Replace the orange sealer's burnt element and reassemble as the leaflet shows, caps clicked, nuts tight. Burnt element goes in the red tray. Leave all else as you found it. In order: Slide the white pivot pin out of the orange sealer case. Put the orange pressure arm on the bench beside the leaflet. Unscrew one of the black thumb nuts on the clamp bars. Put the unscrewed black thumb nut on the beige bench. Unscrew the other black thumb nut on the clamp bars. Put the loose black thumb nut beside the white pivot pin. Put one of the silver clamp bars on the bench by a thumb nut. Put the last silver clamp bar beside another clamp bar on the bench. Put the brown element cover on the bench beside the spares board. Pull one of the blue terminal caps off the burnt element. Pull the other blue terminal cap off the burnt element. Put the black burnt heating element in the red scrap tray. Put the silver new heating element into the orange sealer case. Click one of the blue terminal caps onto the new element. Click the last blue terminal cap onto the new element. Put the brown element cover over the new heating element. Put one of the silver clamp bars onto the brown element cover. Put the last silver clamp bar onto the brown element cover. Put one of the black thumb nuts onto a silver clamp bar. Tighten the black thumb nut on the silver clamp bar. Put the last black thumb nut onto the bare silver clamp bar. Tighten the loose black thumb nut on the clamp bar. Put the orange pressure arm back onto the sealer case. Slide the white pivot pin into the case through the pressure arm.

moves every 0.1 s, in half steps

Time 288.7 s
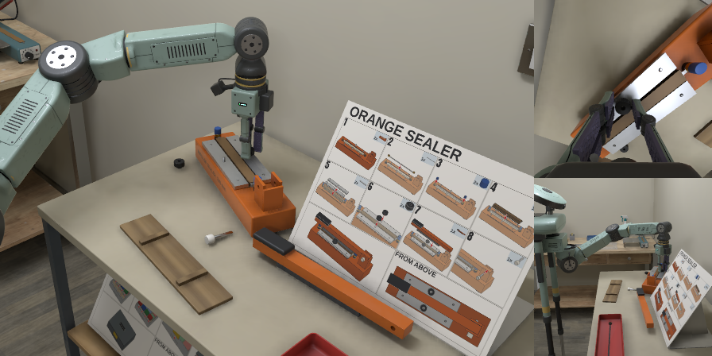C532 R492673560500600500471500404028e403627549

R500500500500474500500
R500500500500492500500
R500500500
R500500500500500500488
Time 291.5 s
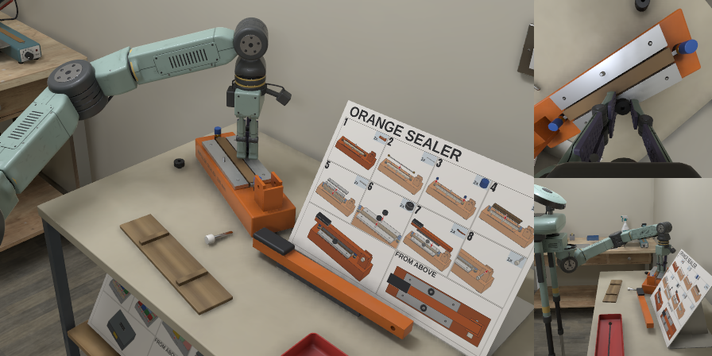C532 R491673561500600500524500597022e405639553

R502500500500606500500
R502500500500608498500
R500500500500610498500e496496500
R500500500500608498500
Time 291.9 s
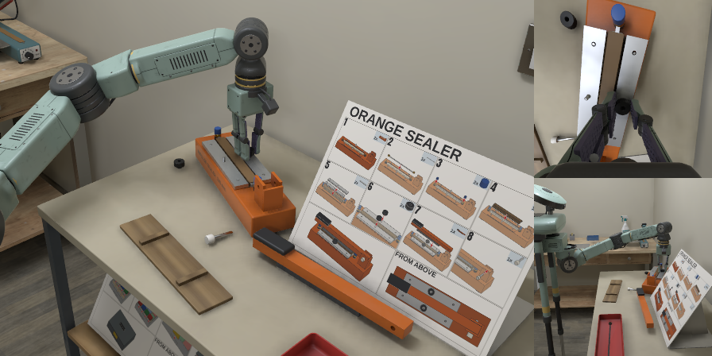C532 R491673561500600500581500558022e406640553

R500500500500608500500
R500498500502608500500
R500498500502606500500
R500498500500608500500e498492498
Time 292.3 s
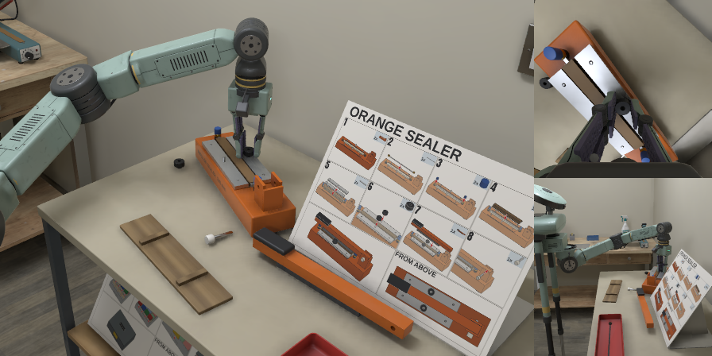C532 R492673561500600500595500470022e406641553

R500498500500608500500e494484497
R500498500500608498500
R500498500500602498500
R500498500500580500500
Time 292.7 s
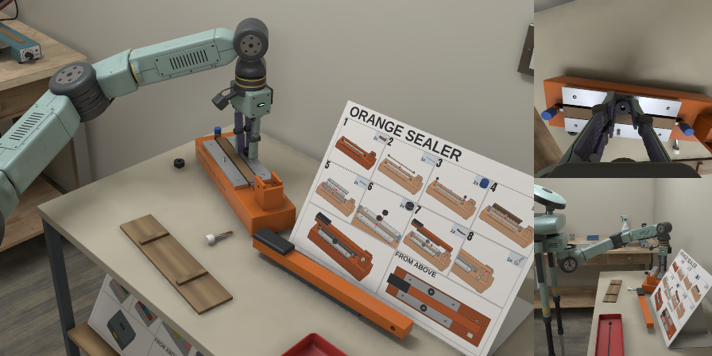C532 R492673561500600500552500415022e406640553

R500498500500552500510
R500498500500528500506
hold
hold
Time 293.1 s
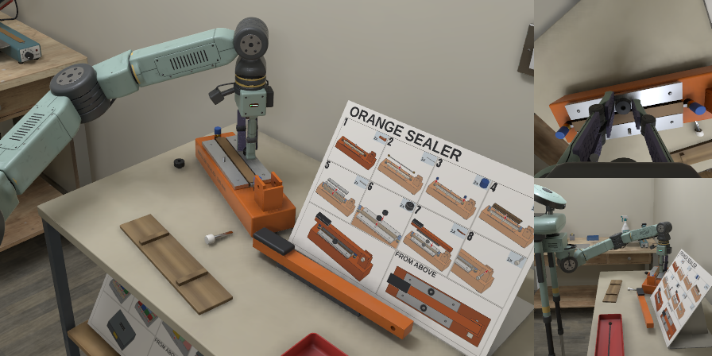C532 R492673561500600500520500402028e406641553

R500502500500492500500
R500502500500454500500
R500500500500414500500
R500500500500396500500
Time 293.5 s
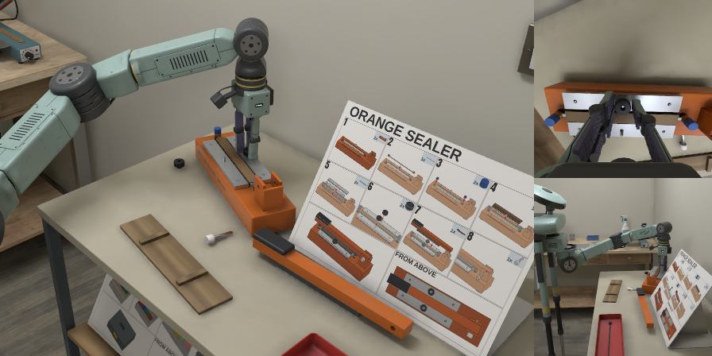C532 R492673561500600500552500415028e406640553

R500500500500394500500
R500500500500392500500
R500500500500392500500
R500500500500392500500
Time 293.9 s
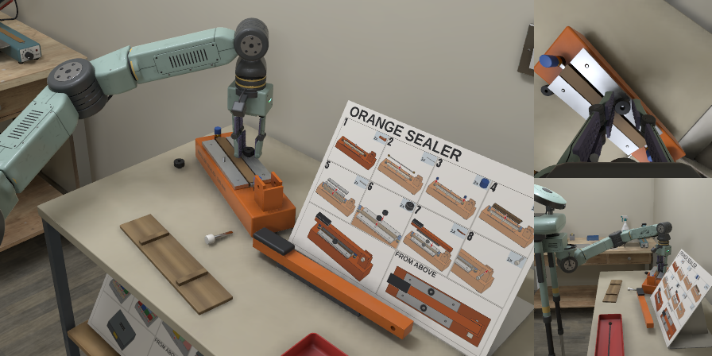C532 R492673560500600500595500470028e405638553

R500498500500392500500
R498500500498394500500
R500500502500392500500
R500500502500390500500
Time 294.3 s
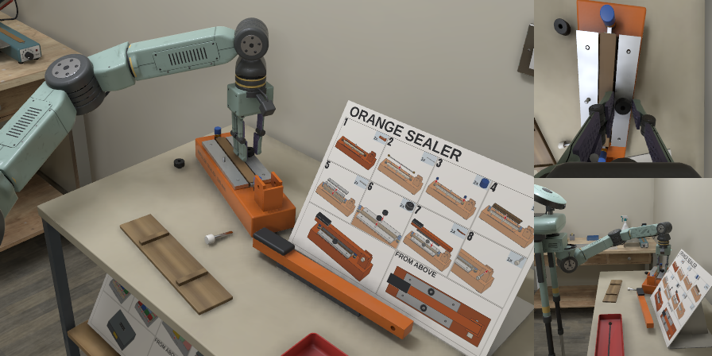C532 R492673561500600500581500558028e405635552

R500500500500394500500
R500500500500394500500
R500500500500394500500
R500498500500394500500
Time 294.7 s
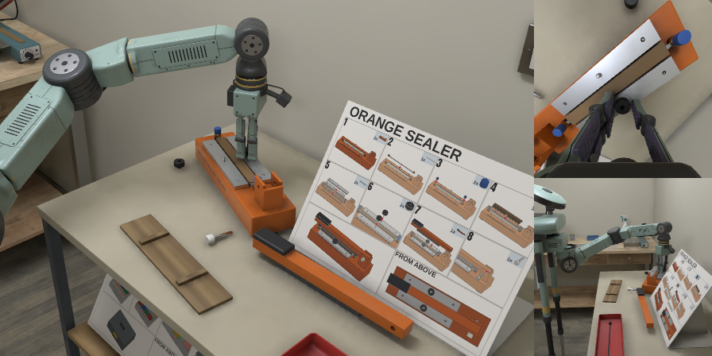C532 R492673561500600500514500599028e404632551

R500500500500392500500
R500500498500392500500
R500500500500390500500e496496498
R498500500500390500500
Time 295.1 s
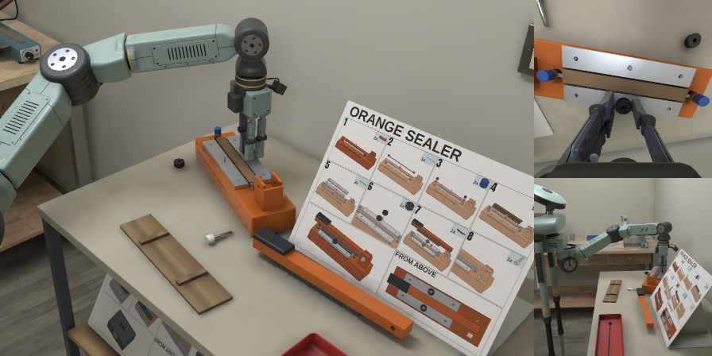C532 R492673561500600500437500578028e404629550

R500500500500392500500e498496498
R500498500500392500500e500506502
R500500500500394500500
R500502500500394500500e500496498
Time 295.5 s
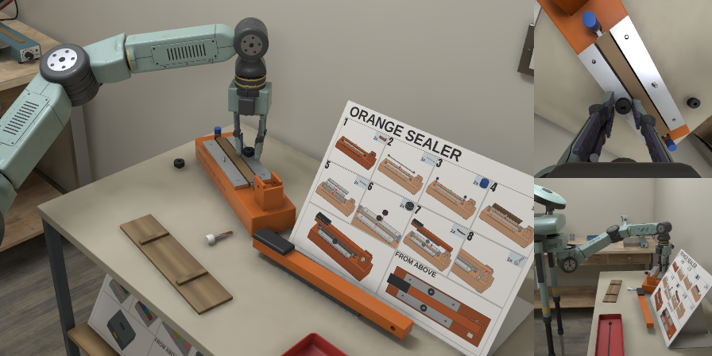C532 R492673561500600500400500506028e403629549

R500500500500394500500e500504502
R500500500498390500500
R500500500498392500500
R500498500500394500500
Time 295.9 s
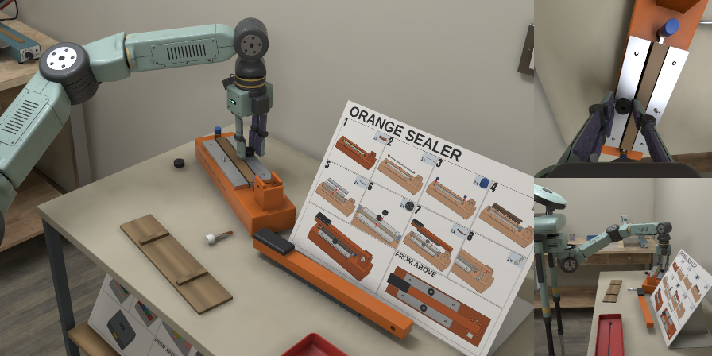C532 R492673561500600500427500431028e403628549

R500500498500398500500
R500500500500422500500
R500500500500448500500
R500500500500474500500
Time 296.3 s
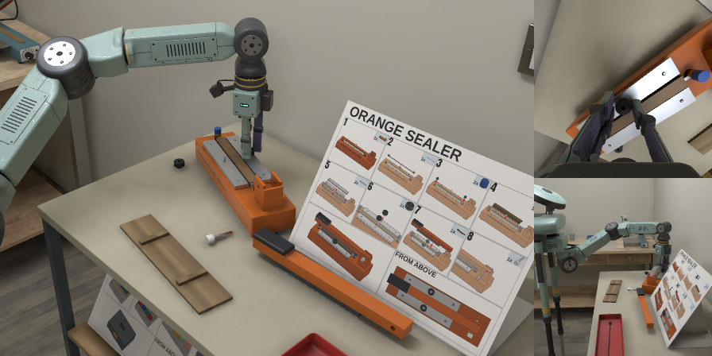C532 R492673561500600500479500402028e403624547

R500500500500492500500
hold
R500500500500500500488
hold
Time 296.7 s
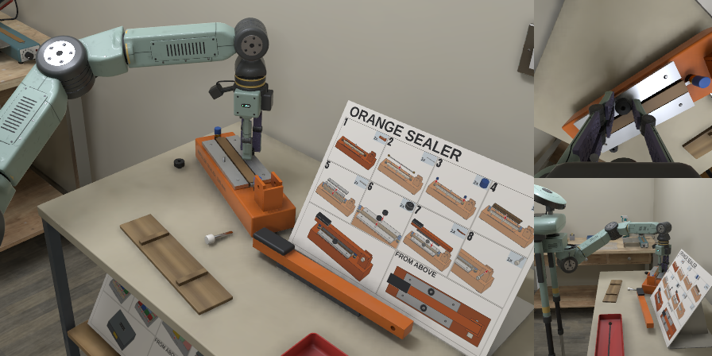C532 R492673561500600500483500401027e403624547

hold
hold
hold
R500500500500500500492
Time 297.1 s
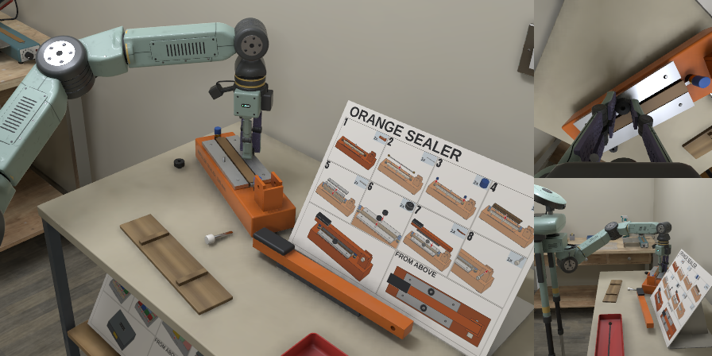C532 R491673560500600500483500401022e403624547

hold
R500500500500500500504
hold
hold
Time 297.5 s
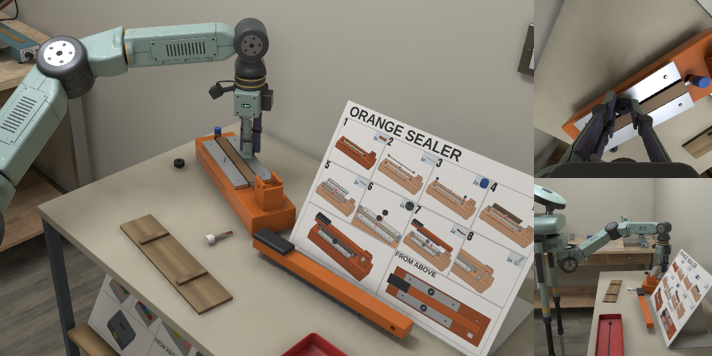C532 R491673560500600500483500401022e403624547

hold
hold
R500500500500546500500
R500500500500592500500
R500500500500608500500
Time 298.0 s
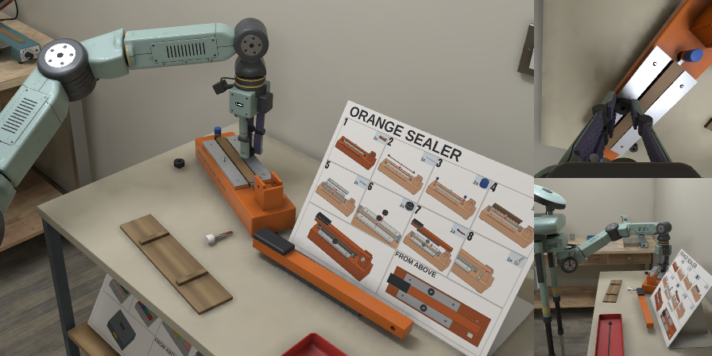C532 R491673560500600500442500418022e403626548

R500500500500608500500
R500500500500608500500
R502500500500606500500
R502500500500606500500
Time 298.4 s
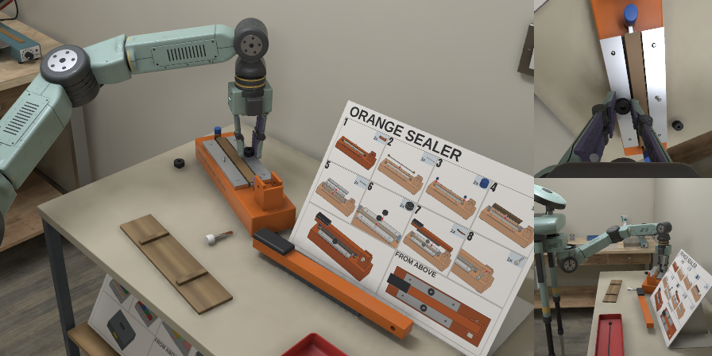C532 R491673561500600500401500486022e403630550

R502500500500608500500
R502500500500608500500
R502500500500608498500
R502500500500608498500
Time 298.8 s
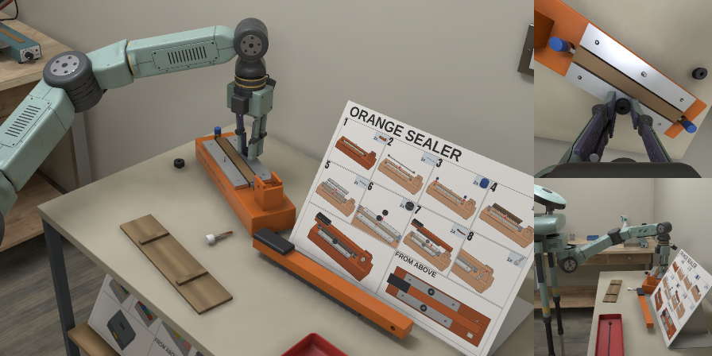C532 R491673561500600500422500563022e404634551

R502500500500606500500
R502500500500606498500
R502500500500610498500
R502500500500610498500
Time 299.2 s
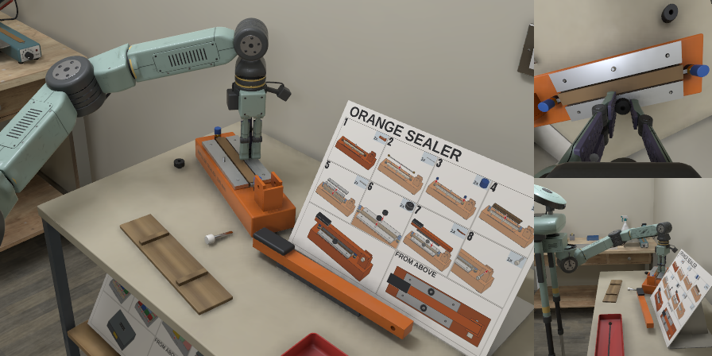C532 R491673561500600500493500600022e405636552

R502500500500610500500
R500500500500606500500
R500500500500606498500
R500500500500606498500
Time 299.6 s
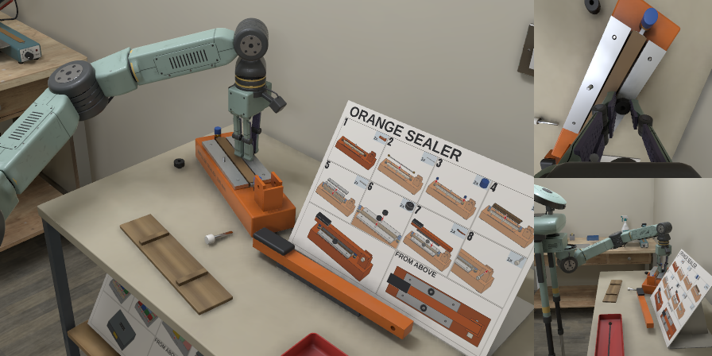C532 R492673561500600500569500573022e405639553

R500500500500608500500
R500500500500606500500
R500500500500608500500e498494498
R500500500500608500500
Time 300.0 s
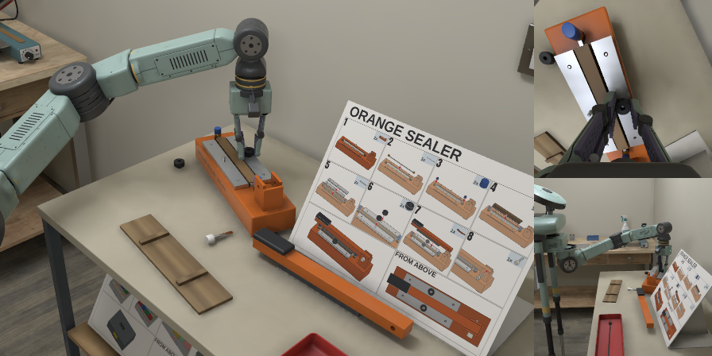C532 R492674561500600500600500501022e406640553

R500500500500610500500
R500500500500610498500
R500500500500606498500
R500500500500608498500
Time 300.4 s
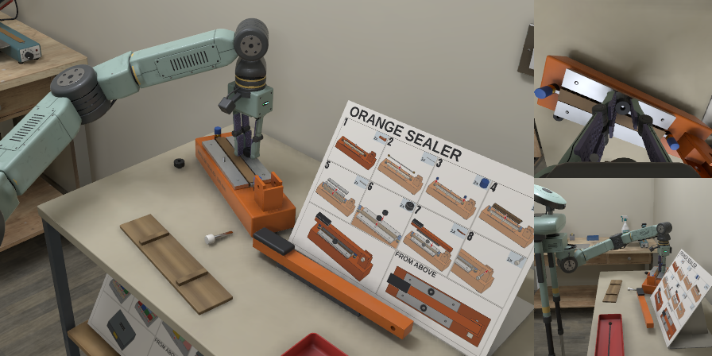C532 R492674561500600500568500427022e406641553

R500500500500604498500
R500500500500578500500
R500500500500554500510
R500500500500528500506
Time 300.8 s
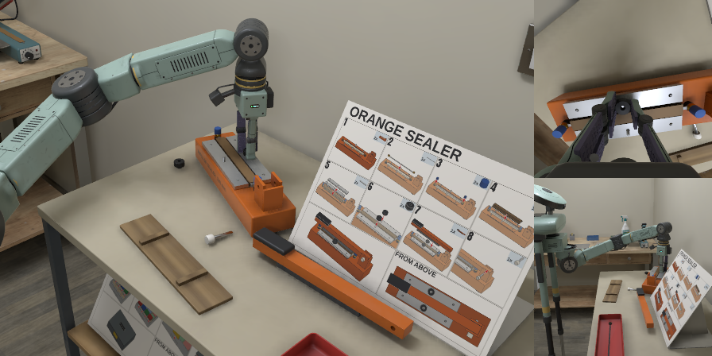C532 R492674561500600500522500402024e407643554

hold
hold
R500498500500492500500
R500498500500454500500
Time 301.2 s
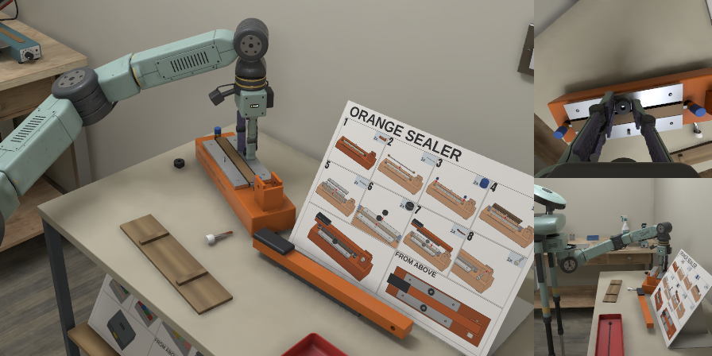C532 R492673561500600500523500403028e407643554

R500500500500412500500
R500500500500394500500
R500500500500394500500
R500500500500394500500
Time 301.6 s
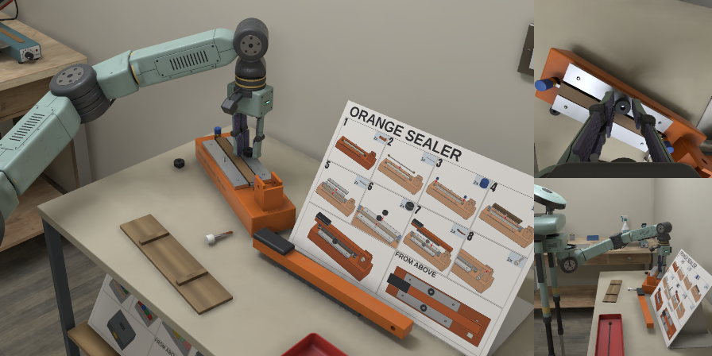C532 R492673561500600500587500451028e406641553

R500500500500394500500
R500500500500394500500
R500500500500392500500
R500500500500392500500
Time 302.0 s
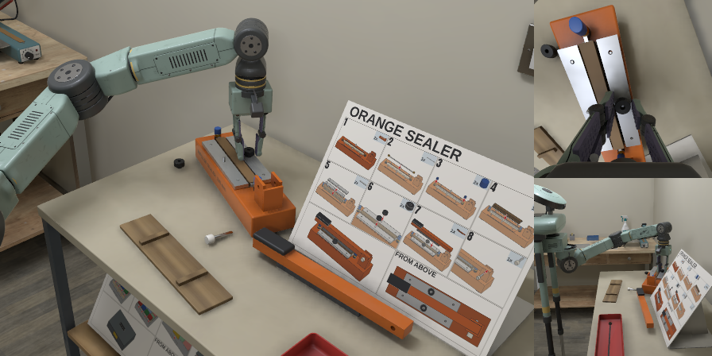C532 R492673560500600500596500530028e405638553

R500500502500390500500
R500500502500392500500
R500500500498392500500
R500500500500394500500
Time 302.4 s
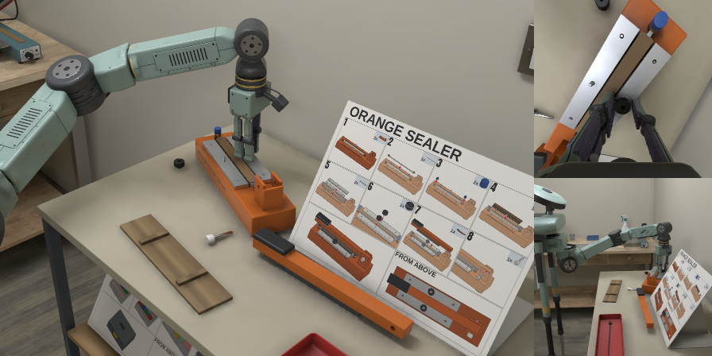C532 R492674561500600500552500586028e405636552

R500500500500394500500
R500500500500392500500
R498500500500390500500
R500500500500394500500
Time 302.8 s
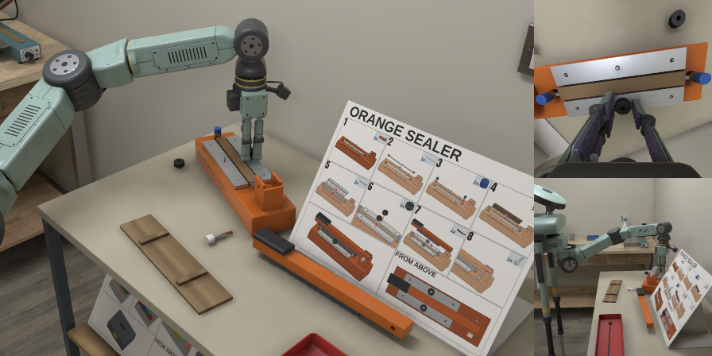C532 R492674561500600500463500593028e404633551

R500498500500394500500
R500500500500394500500
R500500500500392500500
R500500500500392500500
